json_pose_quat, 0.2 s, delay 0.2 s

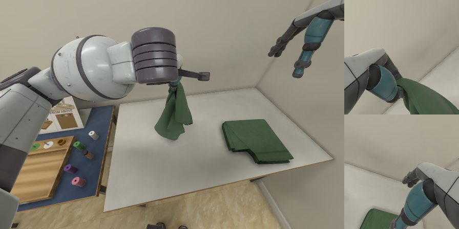R 604 -316 494, 0 0 -100, 100 0 0, 119, tips 21 -14 152, 30 130 154, 6 130 155. L 586 41 387, 31 0 -95, -95 -1 -31, 0, tips 19 -44 154, 25 -64 155, 5 -62 154. Base. Camera 192 8 661, 65 7 -76, 11 -99 0
{"right": {"position": [0.604, -0.316, 0.494], "rotation": [0.000, -0.707, -0.707, 0.000], "gripper": 0.119, "thumb": [0.021, -0.014, 0.152], "index": [0.030, 0.130, 0.154], "middle": [0.006, 0.130, 0.155]}, "left": {"position": [0.586, 0.041, 0.387], "rotation": [0.110, -0.701, 0.696, -0.111], "gripper": 0.000, "thumb": [0.019, -0.044, 0.154], "index": [0.025, -0.064, 0.155], "middle": [0.005, -0.062, 0.154]}, "base": [0.000, 0.000, 0.000]}

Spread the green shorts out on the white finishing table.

{"left": {"position": [0.609, 0.042, 0.452], "rotation": [0.140, -0.695, 0.690, -0.143], "thumb": [0.025, -0.074, 0.142], "index": [0.029, -0.044, 0.146], "middle": [0.007, -0.055, 0.150]}}
